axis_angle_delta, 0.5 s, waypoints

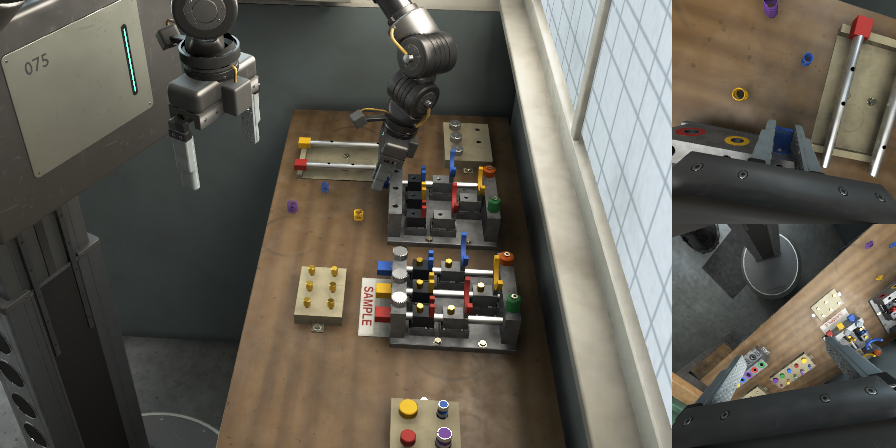R 312 42 406, 0 0 -100, 0 100 0, 110. L 266 540 46, -24 -12 -96, -48 88 1, 24. Base. Camera 875 -577 964, -42 65 -63, 84 54 0

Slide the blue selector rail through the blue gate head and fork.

right position: 0.0 0.0 0.0
left position: 0.2 0.0 -0.1; rotation: 0.31 -0.94 -0.12 0.5; gripper: 3.4
base: 0.0 0.0 0.0
